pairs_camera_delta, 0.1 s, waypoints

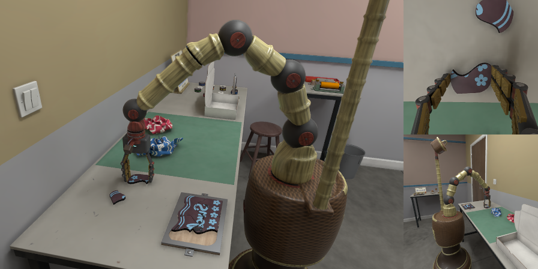R -247 165 1090, -5 90 43, -99 -10 9, 81. Base. Camera 653, 5 -90 -43

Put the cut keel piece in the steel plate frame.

position x=+1 y=-11 z=-6 rotation rx=+0.0 ry=+0.0 rz=-0.1 grip=-3 | base forward=+0 left=-1 turn_left=+0.0
